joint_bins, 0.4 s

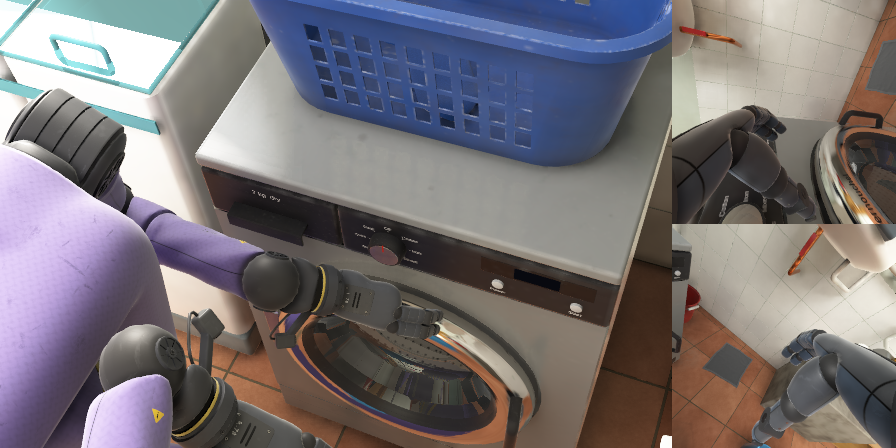R joints 109 -2 -93 112 64 -98 113, 406 77 956, 0 0 -100, 100 0 0, 83, tips 17 -11 104, 26 92 107, 7 92 107. L joints -19 17 3 130 -24 -55 3, 387 394 734, 20 61 -77, -98 10 -18, 83, tips 17 11 104, 26 -92 107, 7 -92 107. Torso joints 262. Camera 660 -158 1784, -32 50 -80, 91 40 -11

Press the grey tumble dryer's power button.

128 128 128 128 128 128 128 255 128 128 128 128 128 128 128 128 128 163 114 98 90 37 106 158 255 128 128 128 128 128 128 128 128 128 129
